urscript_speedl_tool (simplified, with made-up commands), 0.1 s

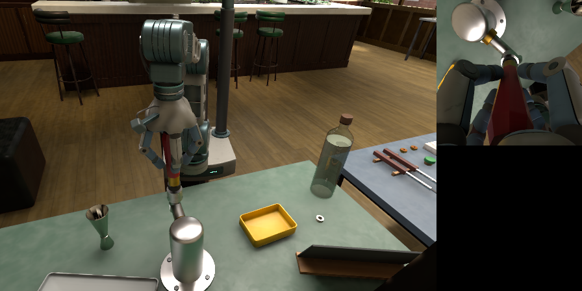R -90 364 490, 0 100 -1, -32 1 95, 31, tips 0 -24 158, 29 0 158, 0 26 158, -28 0 158. Base. Camera 1556, 2 55 84, 100 -4 0

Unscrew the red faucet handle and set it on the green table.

speedl(in_tool([0.000, 0.000, 0.000, 0.00, 0.00, 0.00]), a=5)
rq_move(211)
set_thumb([0.000, -0.009, -0.003])
set_index([-0.015, 0.000, 0.000])
set_middle([0.000, 0.009, 0.001])
set_ring([0.015, 0.000, 0.000])
set_base([0.000, 0.000, 0.00])
